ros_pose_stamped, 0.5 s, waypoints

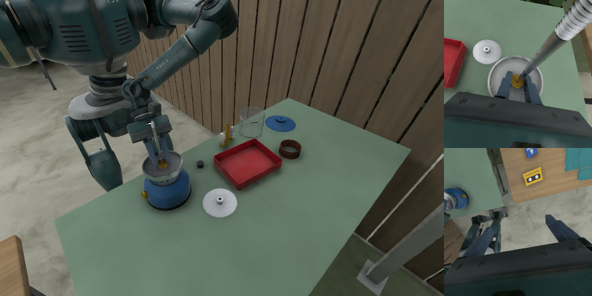R 322 -446 453, 0 0 -100, 0 -100 0, 110. L 408 -17 143, 66 -12 -74, -18 -98 1, 25. Base. Camera 858 -179 570, -58 50 -65, 65 76 0
right_pose: {position: {x: 0.3222, y: -0.4465, z: 0.4534}, orientation: {x: -1.000, y: 0.000, z: 0.000, w: 0.000}}
right_gripper: {position: 0.1100}
left_pose: {position: {x: 0.4080, y: -0.0166, z: 0.1432}, orientation: {x: 0.930, y: -0.083, z: 0.357, w: 0.035}}
left_gripper: {position: 0.0252}
base: {forward: 0.0000, left: 0.0000, turn_left: 0.000}

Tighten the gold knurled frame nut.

right_pose: {position: {x: 0.3225, y: -0.4462, z: 0.4534}, orientation: {x: -1.000, y: 0.000, z: 0.000, w: 0.000}}
left_pose: {position: {x: 0.4079, y: -0.0167, z: 0.1431}, orientation: {x: 0.792, y: -0.494, z: 0.304, w: 0.190}}
left_gripper: {position: 0.0192}
base: {forward: 0.0001, left: 0.0000, turn_left: 0.000}
